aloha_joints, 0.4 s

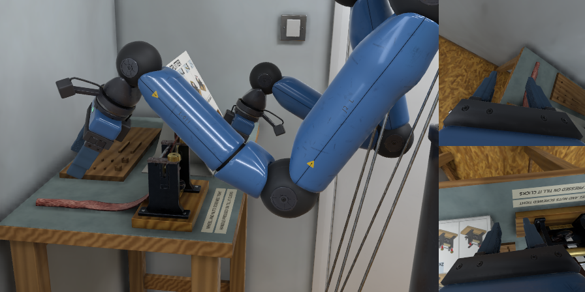R joints 10 -25 144 4 -94 -7, 352 -248 76, 44 -1 -90, 3 100 0, 47. L joints -17 23 110 0 -97 -150, 619 52 183, 55 -17 -81, 13 -95 29, 62. Torso joints 695. Base. Camera 361 943 514, 0 -95 -32, -100 0 1
[-0.295, 0.397, 1.913, 0.000, -1.691, -2.623, 0.66, 0.172, -0.429, 2.511, 0.064, -1.635, -0.126, 0.50, 0.695, 0.000, 0.000, 0.000]

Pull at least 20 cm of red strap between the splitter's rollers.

[-0.286, 0.396, 1.922, 0.002, -1.700, -2.619, 0.66, 0.172, -0.429, 2.510, 0.064, -1.635, -0.126, 0.50, 0.695, 0.000, 0.000, 0.000]
